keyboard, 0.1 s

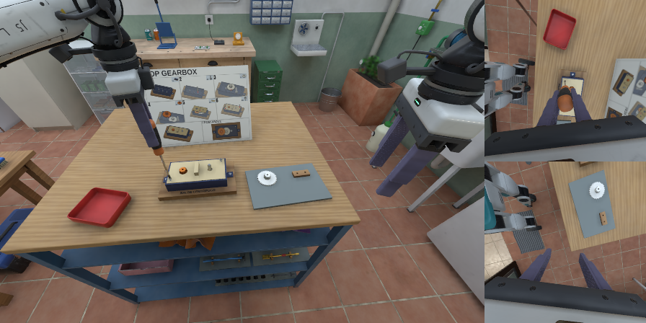R 282 280 248, 0 100 0, 31 0 95, 71. L -227 283 375, 0 100 0, -35 0 94, 29. Camera 1369, 0 70 71, 100 0 0

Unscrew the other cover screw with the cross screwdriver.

L> e13 x29
